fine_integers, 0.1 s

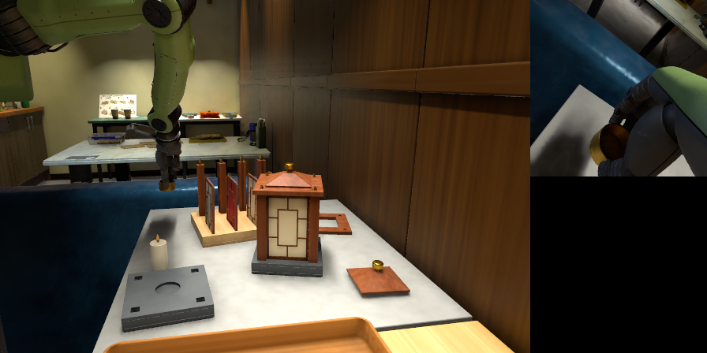R 336 -278 132, 0 0 -100, 75 66 0, 37, tips 15 20 124, 24 71 125, 6 71 125, -10 43 56. Base. Camera -392 -1035 402, 83 50 -25, 51 -86 0
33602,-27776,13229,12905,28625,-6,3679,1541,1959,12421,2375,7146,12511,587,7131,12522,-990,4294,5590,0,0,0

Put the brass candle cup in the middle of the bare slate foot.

33611,-27756,13273,12905,28623,-5,2210,1648,3690,12097,2261,6276,12363,586,6345,12301,-988,4298,5583,-3,0,-101
